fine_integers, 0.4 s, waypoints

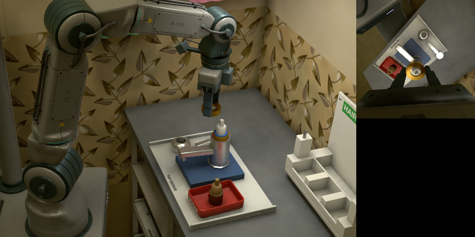R 441 155 1042, -1 0 -100, 39 92 0, 48. Camera 268 -1086 1853, 6 82 -56, 100 -5 3
44099,15510,104152,-6277,-30686,-34,4770

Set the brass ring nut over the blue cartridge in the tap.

46990,14396,102103,-358,-31332,-75,3775
